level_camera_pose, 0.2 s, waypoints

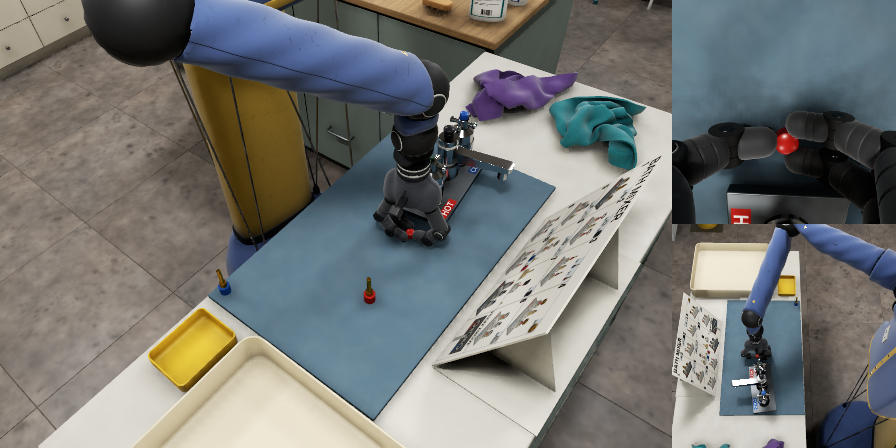R 89 871 742, 0 100 0, -84 0 54, 5, tips 0 -17 158, 15 11 160, -15 12 160. Camera 885, -5 74 67, 100 7 0
R522718435500600500416500554005t500500500i500500500m500500500

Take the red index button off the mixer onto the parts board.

R522718435500600500416501554000t500503499i500498499m500497498
